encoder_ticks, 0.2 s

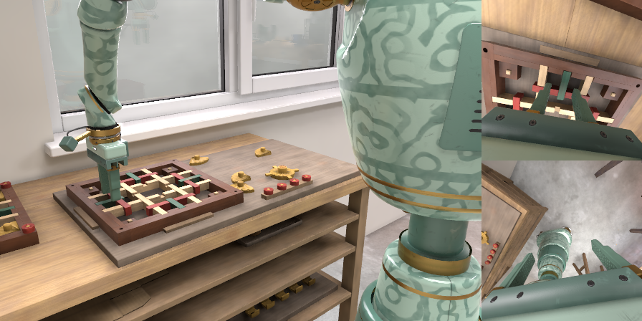R joints 98 47 -93 130 -122 108 -131, 346 -166 304, 0 0 -100, 0 -100 0, 110. L joints 65 100 -119 83 120 -40 -68, 150 662 68, 0 0 -100, 76 65 0, 41. Torso joints 405. Base. Camera -698 349 438, 94 2 -33, 2 -100 -1
3161,2578,994,3522,656,3272,553,110,2791,3187,693,2990,3409,1594,1274,41,405,0,0,2048

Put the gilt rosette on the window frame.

3161,2577,994,3521,656,3271,553,110,2758,3207,776,3108,3266,1562,1464,41,405,0,0,2048
